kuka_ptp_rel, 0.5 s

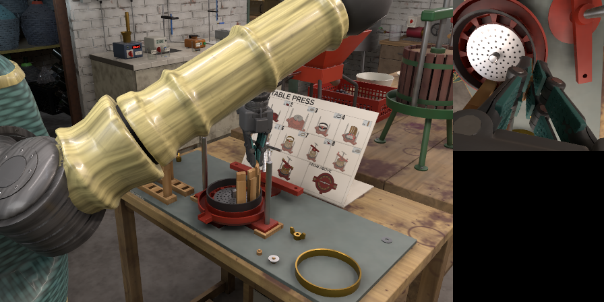R joints 126 33 43 104 -64 -61 3, 741 -166 172, 0 1 -100, 75 -66 -1, 6. Torso joints 632. Base. Camera -211 -692 652, 77 50 -39, 55 -84 0

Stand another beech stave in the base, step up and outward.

PTP_REL {A1 0.73, A2 0.43, A3 0.86, A4 -0.02, A5 0.46, A6 -1.42, A7 0.88}
GRIP(23.1)
